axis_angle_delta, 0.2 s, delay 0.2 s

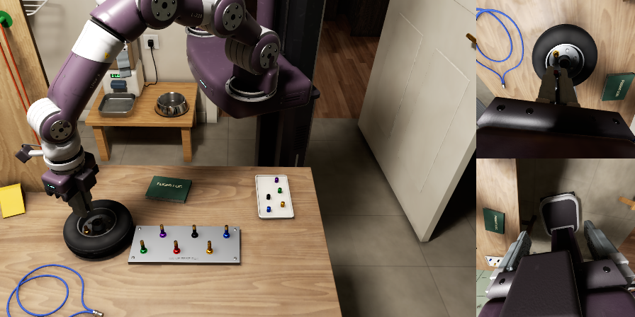R 350 -1 237, 0 0 -100, 0 -100 0, 94. L 509 364 112, -1 -1 -100, -71 -71 1, 9. Base. Camera 427 1013 747, -29 -70 -65, -93 36 2

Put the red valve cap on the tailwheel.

right position: 0.0 0.0 0.0
left position: 0.4 -0.3 -0.4; rotation: 0.02 0.01 1.00 17.4; gripper: 0.6
base: 0.0 0.0 0.0
